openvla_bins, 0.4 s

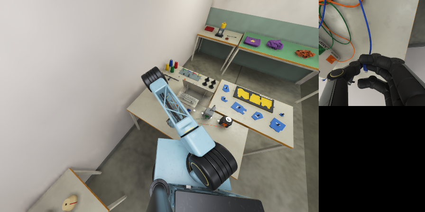R 127 167 1177, -19 8 98, -77 61 -19, 6, tips 0 -34 179, 30 -19 147, 0 -5 166, -30 -22 139. Base. Camera 1210, 0 -53 -85

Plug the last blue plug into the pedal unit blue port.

106 84 134 118 108 196 0 128 128 128 128 128 128 128 128 128 128 128 128 128 128 128
